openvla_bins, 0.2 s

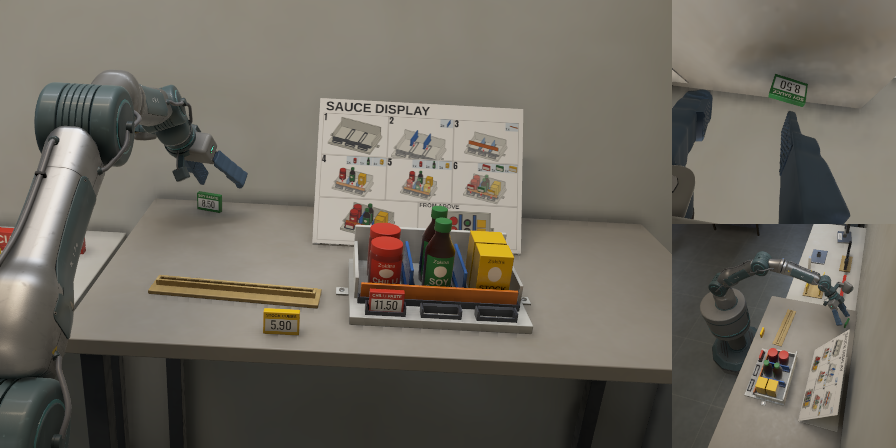R -281 -103 1505, 16 44 89, -95 -16 25, 80. Base. Camera 581, 5 -92 -38

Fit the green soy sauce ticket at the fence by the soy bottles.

115 128 146 129 131 129 227 128 128 128
